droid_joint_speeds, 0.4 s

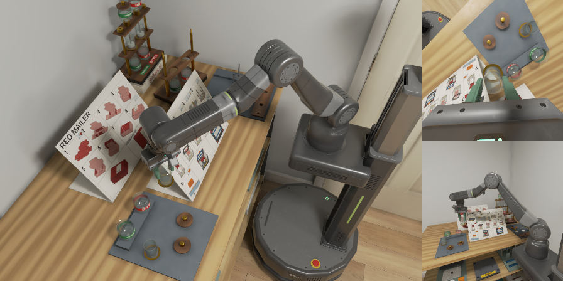R joints -49 52 48 0 80 83, 536 454 224, 0 0 -100, 55 84 0, 41. Torso joints 534. Base. Camera 162 1042 1165, 22 -61 -76, -94 -34 0

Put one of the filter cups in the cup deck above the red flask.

[0.16, -0.52, 0.38, 0.00, 0.12, -0.01, 0.99, 0.000, 0.000, 0.000, 0.000]
